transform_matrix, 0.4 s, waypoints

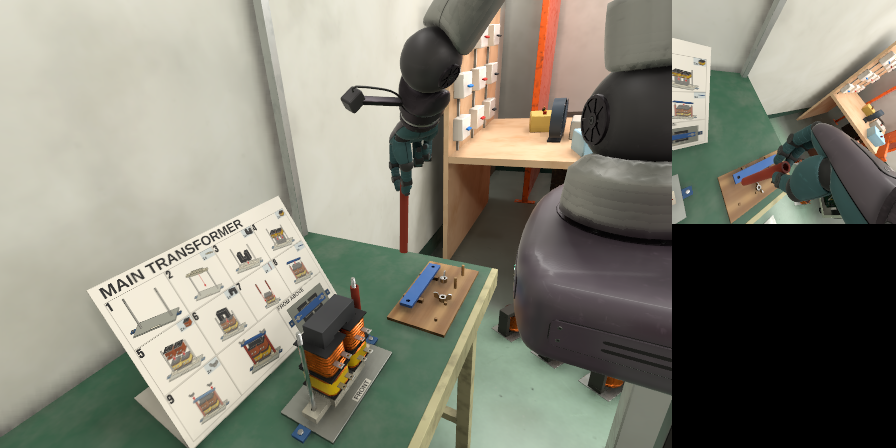R 372 -102 319, 1 -1 -100, 59 -80 2, 7, tips 16 37 124, 24 59 125, 6 58 126, -10 43 56, -22 41 51. Base. Camera 111 461 539, 55 -73 -42, -82 -55 -12
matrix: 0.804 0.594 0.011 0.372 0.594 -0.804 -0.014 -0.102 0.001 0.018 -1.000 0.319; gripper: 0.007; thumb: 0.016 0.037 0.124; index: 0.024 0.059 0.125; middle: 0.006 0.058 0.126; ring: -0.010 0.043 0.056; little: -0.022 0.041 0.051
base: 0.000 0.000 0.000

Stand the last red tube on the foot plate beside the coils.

matrix: 0.415 0.909 0.023 0.406 0.910 -0.415 -0.013 0.087 -0.002 0.026 -1.000 0.344; gripper: 0.000; thumb: 0.016 0.049 0.121; index: 0.023 0.055 0.124; middle: 0.006 0.052 0.122; little: -0.021 0.041 0.052
